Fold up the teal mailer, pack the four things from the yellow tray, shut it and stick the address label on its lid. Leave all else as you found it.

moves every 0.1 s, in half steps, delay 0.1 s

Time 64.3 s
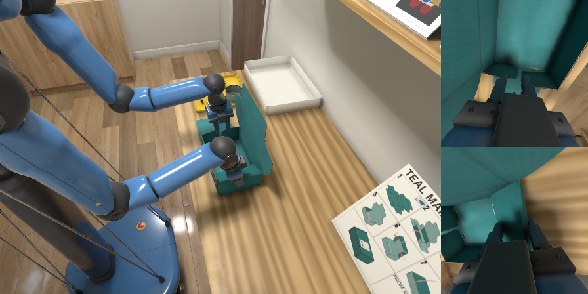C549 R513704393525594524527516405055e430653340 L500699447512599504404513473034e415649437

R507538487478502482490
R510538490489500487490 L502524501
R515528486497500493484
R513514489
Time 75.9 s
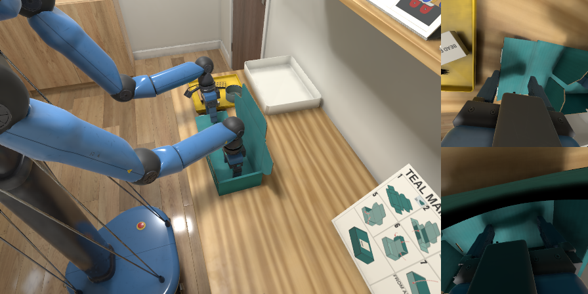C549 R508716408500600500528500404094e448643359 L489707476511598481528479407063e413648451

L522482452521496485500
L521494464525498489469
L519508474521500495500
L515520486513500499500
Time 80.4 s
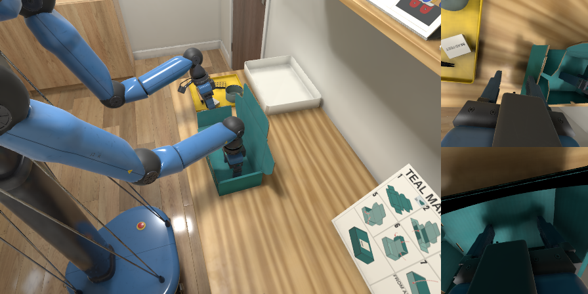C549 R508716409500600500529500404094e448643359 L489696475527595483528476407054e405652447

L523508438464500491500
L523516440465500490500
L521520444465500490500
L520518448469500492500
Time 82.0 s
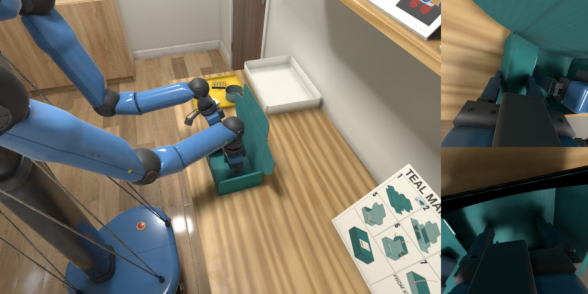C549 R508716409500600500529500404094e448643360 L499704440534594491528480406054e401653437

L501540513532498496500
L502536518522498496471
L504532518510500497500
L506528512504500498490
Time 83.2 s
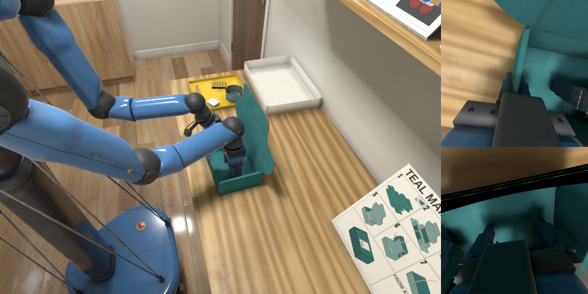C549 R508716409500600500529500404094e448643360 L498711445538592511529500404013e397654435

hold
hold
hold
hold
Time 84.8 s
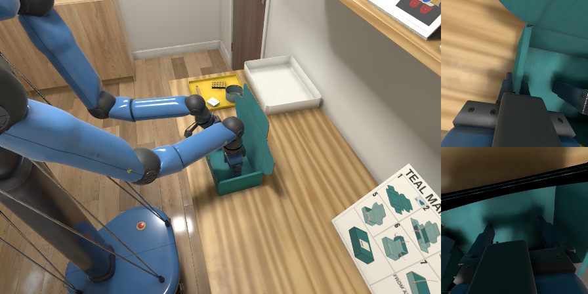C549 R508716409501600500528500404094e448643360 L499713446538592512529500404014e398654435

L504546501
L504548501
L504548501
L503550502
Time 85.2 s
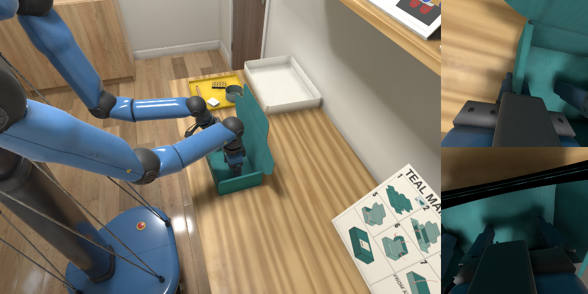C549 R508716409501600500528500404094e448643360 L498715446537592511529500404014e399654435

L503552502
hold
L506550502498500499522
L506534502
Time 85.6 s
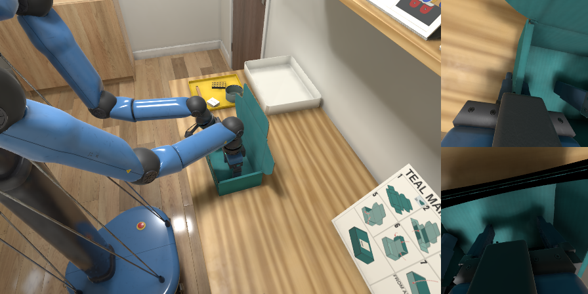C549 R508716409501600500528500404094e448643360 L498715446536592511529500404014e399654436

L506516502
L507498500
L504476501
L490444497499500502500
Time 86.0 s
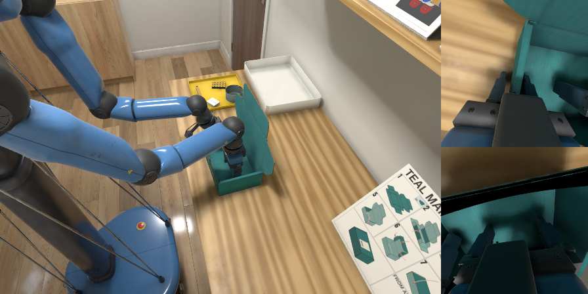C549 R508716409500600500528500404094e448643359 L498713445536593511529500404036e398654435

L473422493496500509500
L467416491496500512500
L470422491496500512500
L482454494
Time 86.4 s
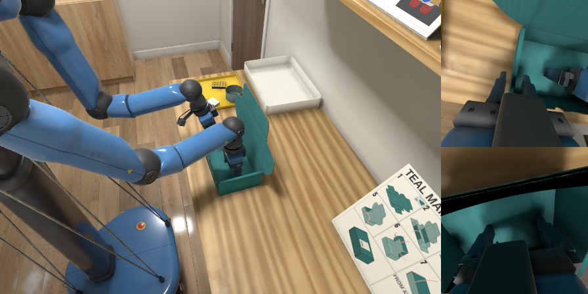C549 R508716409500600500528500404094e448643359 L492696444531595509529500404036e396654435

L497484500499500504500
L504498501
hold
hold
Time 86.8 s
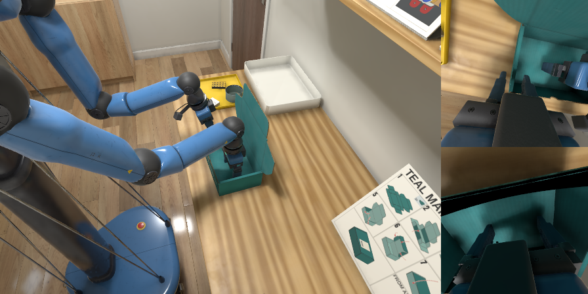C549 R508716409500600500528500404094e448643359 L490692443528596508529500404036e396654435

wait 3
L506504502
hold
L506502502
hold
L506504502
R500520497500500500500 L505502506499500502497
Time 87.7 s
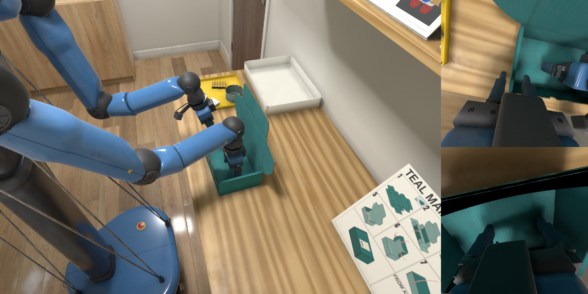C549 R508716409500600500528500404094e448643360 L490691443528596508529500404036e396654435

R500484497502500494500 L501484536498500503500
R501440498504500488500 L495464568497500508500
R503406500506500485500 L491456585497500510500
R499400494505498484466 L489458591499500509500
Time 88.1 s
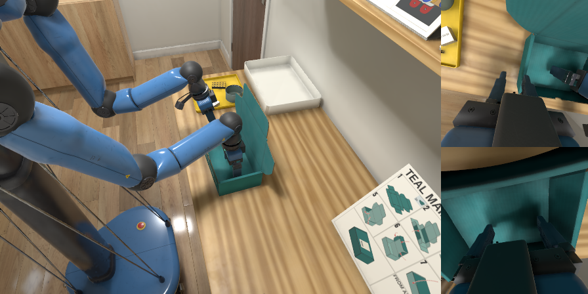C549 R509711409505600502529500404094e444646357 L490688451525596507529499404036e399654437

R499414484503492485500 L496456591502498501500
R501430471504486488500 L507452589505498496500
R503448455504476488500 L517448589506500495500
R504462444504470488500 L521448587506500495500
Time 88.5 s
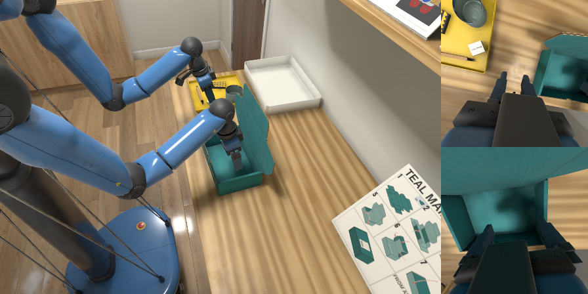C549 R509690404516598507536501407089e439649352 L489676473524597507529500404033e406652443

R503468438504468488500 L524458586505500494500
R501468437504466488500 L524472586504500495500
R501470437502466487500 L530496585
R500470438502468487500 L537518589503500500500
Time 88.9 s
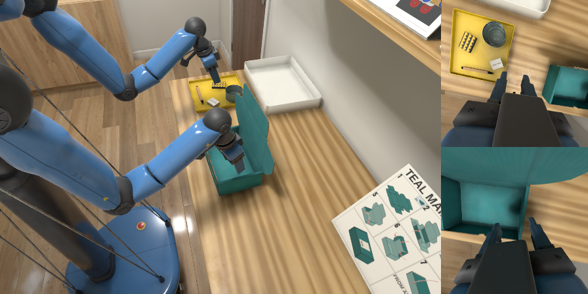C549 R510682390523596516559499419060e432652343 L495668493528596510529501404033e414648451

R502470440504468488500 L540530588
R503472438503468490500 L543534588
R501472437503468490500 L543534588503498500500
R500470438504466488500 L541534586
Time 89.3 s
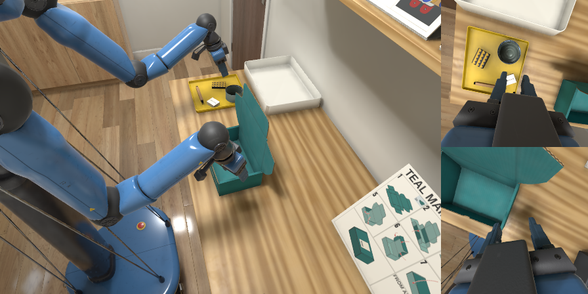C549 R510676377527593524577495436060e427654337 L504674513527596510529502404033e423641462

R500470438504466488500 L540532585
R500470438502468487500 L537530579
R500470438502468487500 L524518549
R499472443503470490500 L509506519
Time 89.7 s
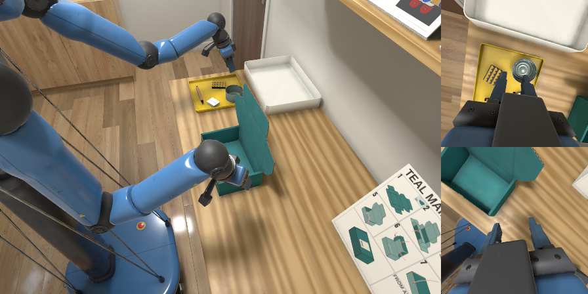C549 R510670364528590533588489455060e424654333 L511681529527596511529503404033e432630473

R500482463502480494500 L502502501503500500500
hold
R498500499
hold
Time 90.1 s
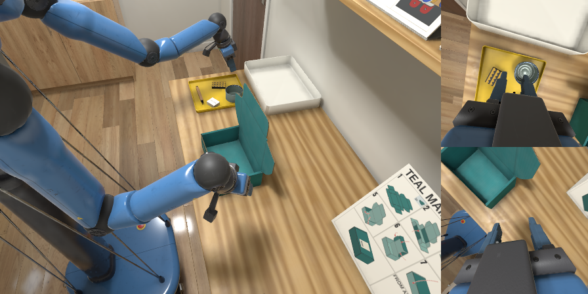C549 R510666356527588539594485469060e425654332 L512681531527595512529504404033e433628475

hold
hold
L498498499
R496498499 L497496498
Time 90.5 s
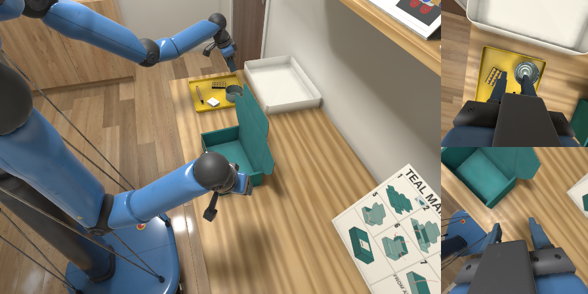C549 R510666357527588539594485468060e425654332 L512682531527595512529504404033e433628475

L497496498
hold
R500500500
hold
L500500500
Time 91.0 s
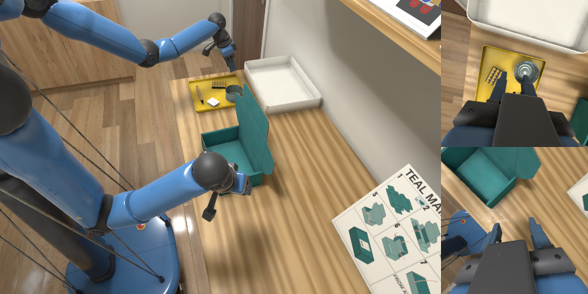C549 R510665356527588539594485468060e425654332 L512681531527595512529504404033e433629474

R500508500e500508500 L500508500e500508500
R500524500e500524500 L498522499e500522500
R498538499e497536500 L498538499e500536500
R500548500e494540501 L500550500e500540500
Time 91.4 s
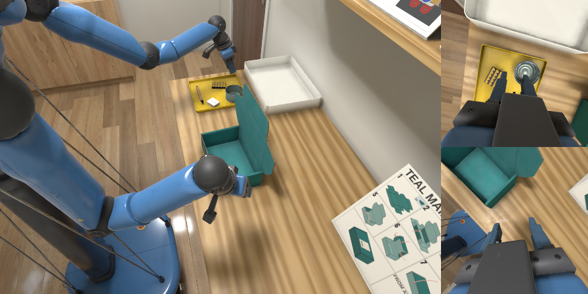C549 R510669356527588539594485468060e425657332 L512685531527595512529504404033e433631474

R500548500e494540501 L502550501e500540500
R500542500e497540500 L500540500e500540500
R500538500e500540500 L500536500e500540500
R500532500e503540500 L498534499e500540500
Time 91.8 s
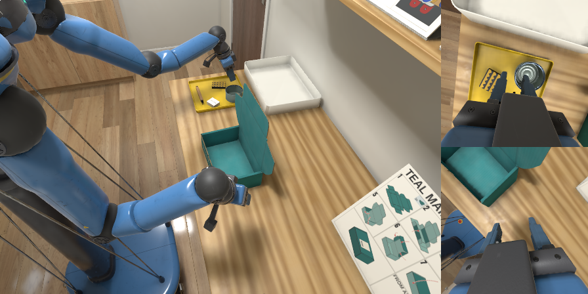C549 R510680356527588539594485468060e424665331 L512695531527595512529504404033e433640474

R500522500e507536500 L500522500e500536500
hold
hold
hold
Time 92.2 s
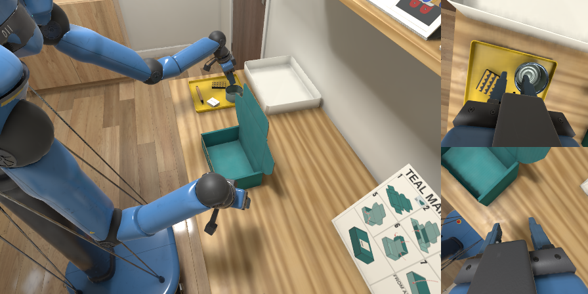C549 R510683357527588539594485468060e425672332 L512699531527595512529504404033e433647474

hold
R498500499
L500506500498500503500
L502516497491500513500
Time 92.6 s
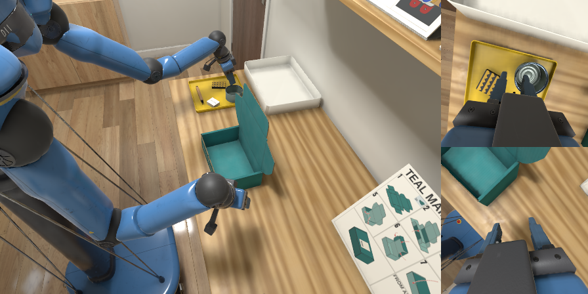C549 R510683356527588539594485468060e425672332 L512699531527596512529504404033e433647474

L502524494487500518500
L501528496492502511500
L500532497
L500532500
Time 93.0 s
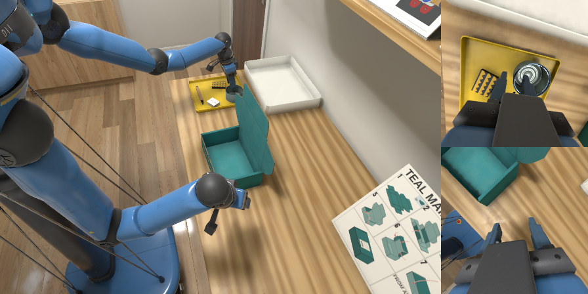C549 R510684356527588539594485468060e425672332 L512705530518598505528500404033e438639478

L500526500
L500518500
L500510500
hold
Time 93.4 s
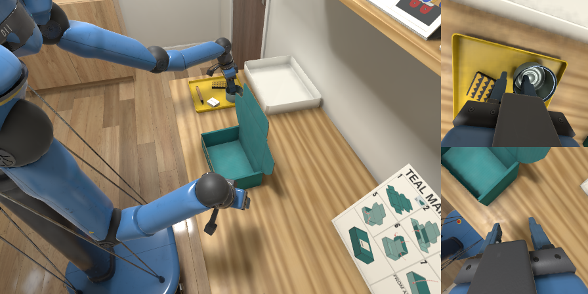C549 R510683356527588539594485468060e425672332 L512710530518598505528500404033e439638479

hold
L498500499500498500494
hold
hold
hold
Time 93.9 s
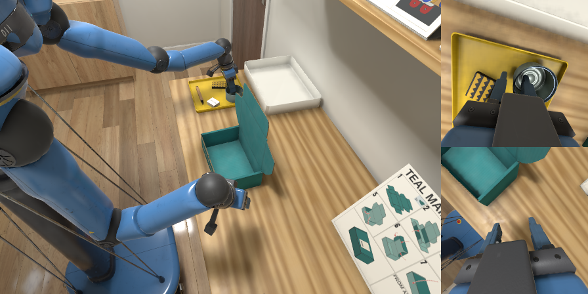C549 R510683356527588539594485468060e425672331 L512711530518598505529500404033e439638479

L500498500500502500494
hold
L500498500500500500494
L500500500
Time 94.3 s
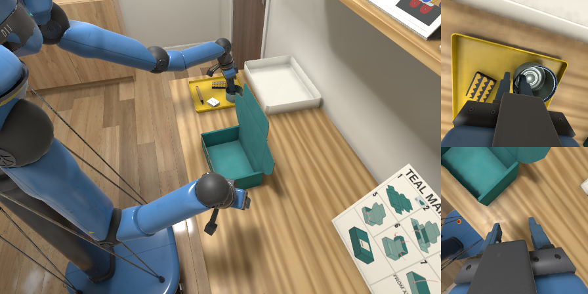C549 R510683356527588539594485468060e425672332 L512711530518598505528500404021e439638479

L500500500500500500495
hold
L500500500500500500497
hold
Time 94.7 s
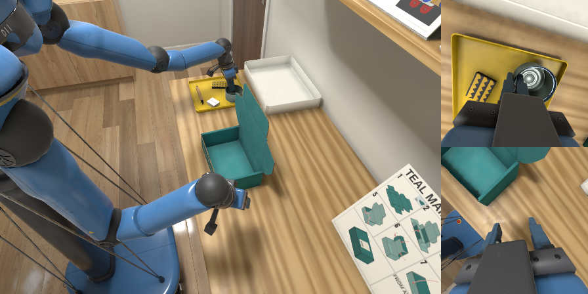C549 R510683356527588539594485468060e425672332 L512711530518598505528500404009e439638479

L500500500500500500497
hold
hold
L498500499500500500504
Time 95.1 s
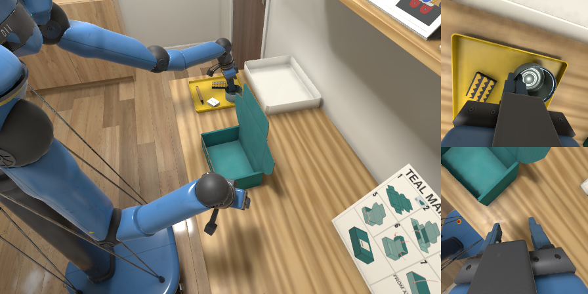C549 R510683356527588539594485468060e425672332 L512711530518598505528500404006e440637479

hold
L500500500
hold
hold
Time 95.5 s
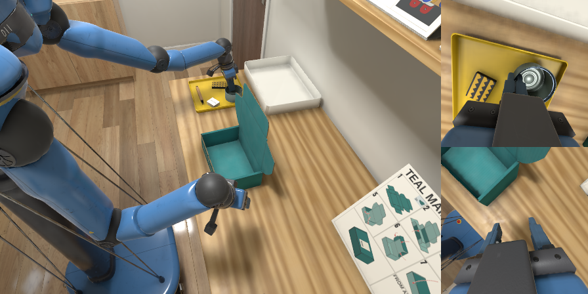C549 R510683356527588539594485468060e425672332 L512711530518598505528500404006e440637479

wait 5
L500468500502500497500
L498436499505500494500
L494422491508500489500
L488426476511500485500
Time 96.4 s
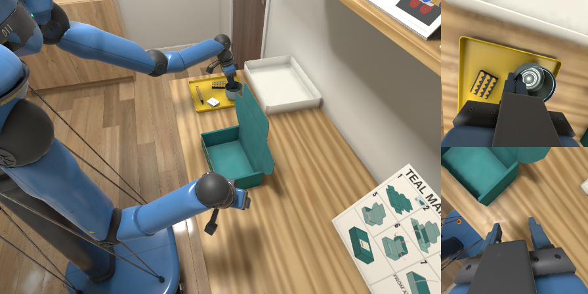C549 R510684356527588539594485468060e425672332 L512704530521598507528501404006e437641477

L473448448505500489500
L462472426501500496500
L456484414
L457486410
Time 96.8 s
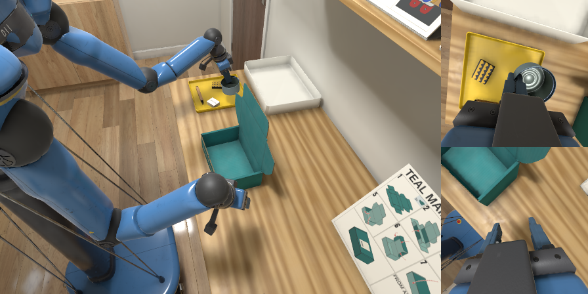C549 R510683356527588539594485468060e425672331 L508692522528595512529503404006e427654467

L455488408
L454488410497500500500
L460488409
L465490408
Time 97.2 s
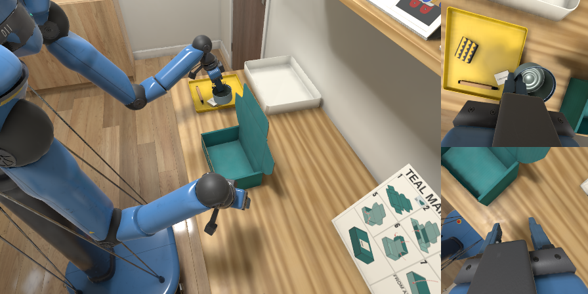C549 R510684356527588539594485468060e425672332 L499689502528595512529503404006e417664455

L478494405
L493496401498500499500
L501498400
L505500400497500500500
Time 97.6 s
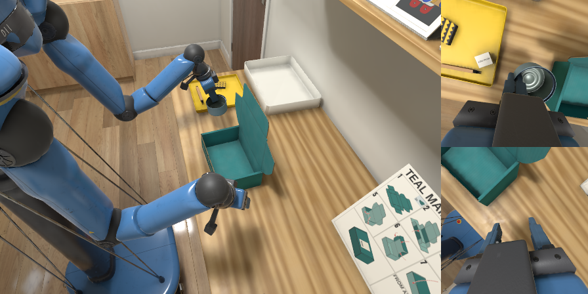C549 R510683356527588539594485468060e425672332 L493687479529595511529503404006e410668446

L513500401
L521500402
L529500405498502499500
L535500407
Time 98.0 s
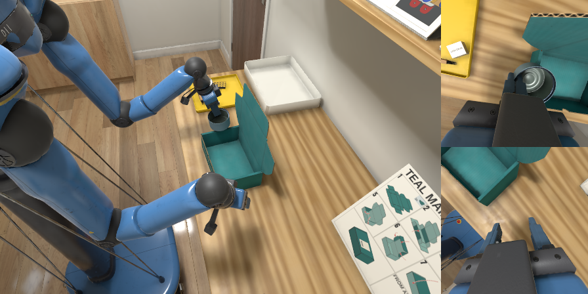C549 R510683356527588539594485468060e425672332 L496687457529595511529502404006e409669439

L540498408
L540498408497500500500
L540498408
L538498409498500499500
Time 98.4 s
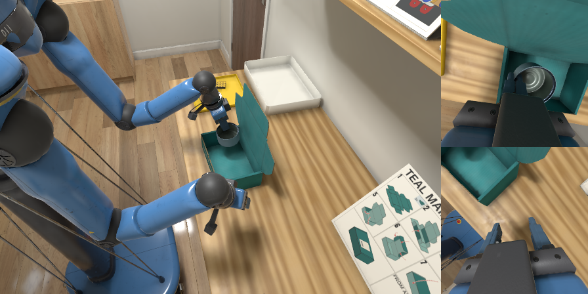C549 R510683356527588539594485468060e425672332 L504687437529595510529501404006e416667433

L537498411
L533500417
L521498446
L508498481
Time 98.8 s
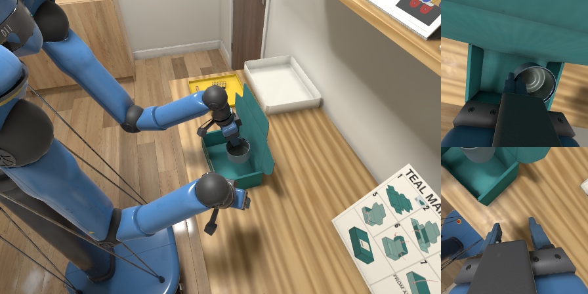C549 R510683356527588539594485468060e425672332 L512687417529595510529501404006e424663426

L501500498
L499500502498500499500
hold
hold
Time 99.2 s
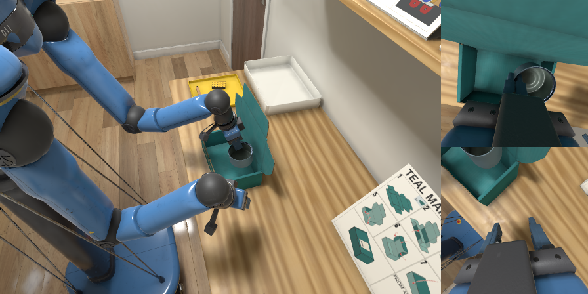C549 R510683356527588539594485468060e425672331 L514687414529595509529500404006e424662425

L498540499498500506500
L497580500495500514500
L499590502495500516500
L500580500496500512500
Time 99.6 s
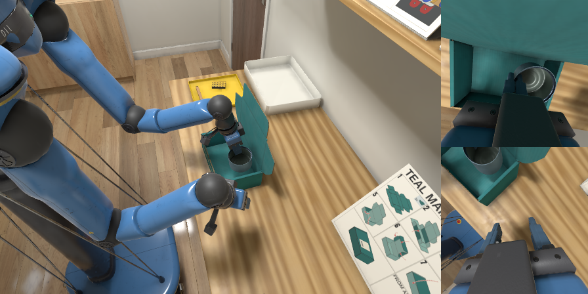C549 R510683356527588539594485468060e425672331 L513696414524597507529500404006e424662426

L500558500498500506500
L500534500
L500514500
L498506499500500500516
